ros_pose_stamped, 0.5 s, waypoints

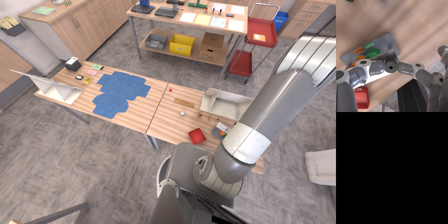R 379 -241 918, -2 -2 -100, -75 -66 3, 19, tips 0 -24 158, 30 95 176, 0 18 160, -30 99 175. Base. Camera 2 177 1722, 45 15 -88, 31 -95 0
pose: {position: {x: 0.3793, y: -0.2412, z: 0.9183}, orientation: {x: 0.910, y: -0.415, z: -0.006, w: 0.014}}
gripper: {position: 0.0190}
thumb: {thumb_x: 0.0000, thumb_y: -0.0240, thumb_z: 0.1578}
index: {index_x: 0.0303, index_y: 0.0946, index_z: 0.1760}
middle: {middle_x: 0.0000, middle_y: 0.0183, middle_z: 0.1597}
ring: {ring_x: -0.0303, ring_y: 0.0992, ring_z: 0.1750}
base: {forward: 0.0000, left: 0.0000, turn_left: 0.000}

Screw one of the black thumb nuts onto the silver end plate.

pose: {position: {x: 0.3799, y: -0.2417, z: 0.9210}, orientation: {x: 0.910, y: -0.415, z: -0.005, w: 0.014}}
gripper: {position: 0.0037}
thumb: {thumb_x: 0.0000, thumb_y: -0.0158, thumb_z: 0.1536}
index: {index_x: 0.0303, index_y: 0.0954, index_z: 0.1759}
middle: {middle_x: 0.0000, middle_y: 0.0048, middle_z: 0.1527}
ring: {ring_x: -0.0303, ring_y: 0.0990, ring_z: 0.1751}
base: {forward: 0.0001, left: 0.0000, turn_left: 0.000}
